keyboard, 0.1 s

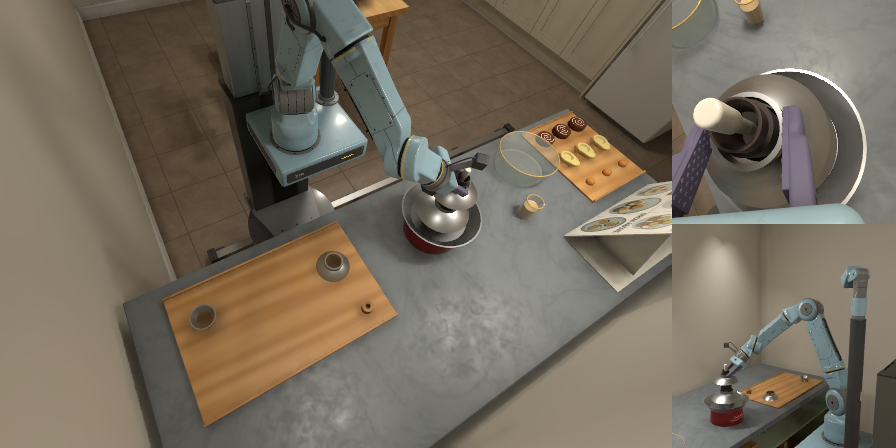R 331 605 460, 82 58 6, 8 0 -100, 51. Base. Camera 831, 7 86 51, 100 -8 0

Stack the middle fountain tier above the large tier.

> f7 x9
